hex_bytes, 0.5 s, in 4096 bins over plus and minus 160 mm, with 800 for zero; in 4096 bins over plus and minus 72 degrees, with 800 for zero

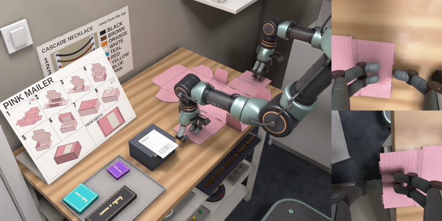R 411 918 1293, -7 100 -7, -67 -10 -74, 24, tips 0 -21 129, 12 20 130, -12 20 131. L 77 917 922, 6 100 7, -66 9 -74, 24, tips 0 21 129, 12 -20 131, -12 -20 131. Base. Camera 927, -1 65 76, 100 1 0

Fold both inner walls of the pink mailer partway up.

7EA80C81E800800800B238007A47F58008708028008677F27FC7EA829800800800B2C80086C80680079B80180079B801800800800
